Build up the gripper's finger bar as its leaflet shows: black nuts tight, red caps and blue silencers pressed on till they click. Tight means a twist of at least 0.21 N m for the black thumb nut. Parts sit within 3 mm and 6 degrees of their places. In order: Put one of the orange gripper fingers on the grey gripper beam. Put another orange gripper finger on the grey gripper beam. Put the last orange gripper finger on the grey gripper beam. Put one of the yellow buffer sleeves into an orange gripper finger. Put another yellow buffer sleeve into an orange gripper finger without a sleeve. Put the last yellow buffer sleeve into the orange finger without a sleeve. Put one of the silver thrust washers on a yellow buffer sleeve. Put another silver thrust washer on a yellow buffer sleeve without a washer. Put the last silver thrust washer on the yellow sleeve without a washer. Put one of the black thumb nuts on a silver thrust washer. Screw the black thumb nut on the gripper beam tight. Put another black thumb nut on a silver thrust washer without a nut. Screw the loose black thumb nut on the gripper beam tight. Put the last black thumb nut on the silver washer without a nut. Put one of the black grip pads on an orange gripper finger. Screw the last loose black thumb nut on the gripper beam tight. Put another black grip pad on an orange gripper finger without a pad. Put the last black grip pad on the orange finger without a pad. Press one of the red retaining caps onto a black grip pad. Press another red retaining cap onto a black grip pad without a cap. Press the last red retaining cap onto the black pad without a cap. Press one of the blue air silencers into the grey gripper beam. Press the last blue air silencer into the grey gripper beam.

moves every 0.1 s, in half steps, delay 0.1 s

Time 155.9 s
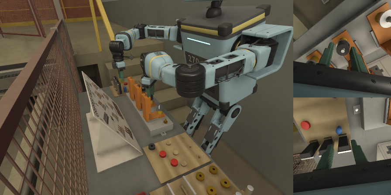C532 R452609495501600500540500408042e488543562 L500613441500600500480500402038e534556371

L500500500498382501500e501508502
L500500500500380500500
L500500500500382500500
L500500500499382498500e501510502
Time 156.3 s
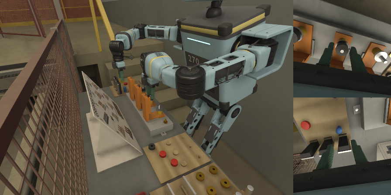C532 R452609495501600500540500408042e488543562 L500612441500600500563500423038e534559371

L500500500498382501500
L500500500498380501500
L500500500500390500462
L500500500500432500500
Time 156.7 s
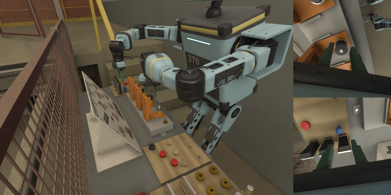C532 R452609495501600500540500408042e488543562 L500612441500600500600500498035e535562372

L500502500500474500500
Le497494499
hold
hold
